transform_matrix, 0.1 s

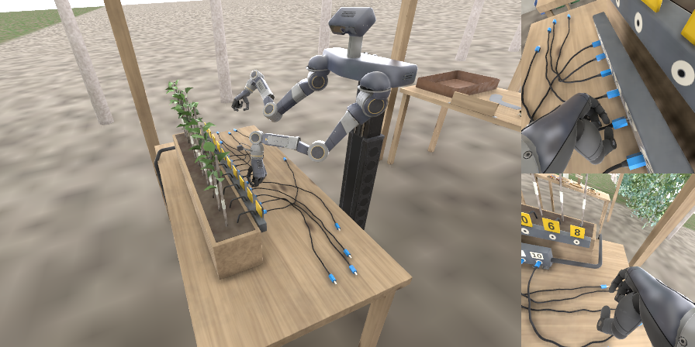R 425 -543 218, 11 28 -95, 94 -35 0, 15, tips 17 26 106, 17 68 108, 7 43 74, -10 40 66, -21 39 59. L 576 -5 44, 35 -28 -89, 11 -94 33, 0, tips 17 -36 106, 18 -57 108, 6 -43 74, -10 -40 66, -22 -39 59. Base. Camera 927 1096 854, -29 -79 -55, -92 38 -5
right matrix: 0.334 0.937 0.107 0.425 0.893 -0.351 0.281 -0.543 0.301 0.002 -0.954 0.218; gripper: 0.015; thumb: 0.017 0.026 0.106; index: 0.017 0.068 0.108; middle: 0.007 0.043 0.074; ring: -0.010 0.040 0.066; little: -0.021 0.039 0.059
left matrix: 0.929 0.114 0.353 0.576 0.220 -0.936 -0.276 -0.005 0.299 0.334 -0.894 0.044; gripper: 0.000; thumb: 0.017 -0.036 0.106; index: 0.018 -0.057 0.108; middle: 0.006 -0.043 0.074; ring: -0.010 -0.040 0.066; little: -0.022 -0.039 0.059
base: 0.000 0.000 0.000

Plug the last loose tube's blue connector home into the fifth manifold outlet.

right index: 0.017 0.069 0.108
left matrix: 0.929 0.114 0.353 0.576 0.220 -0.936 -0.276 -0.006 0.299 0.334 -0.894 0.044; thumb: 0.018 -0.038 0.105; index: 0.019 -0.054 0.106; little: -0.021 -0.039 0.059
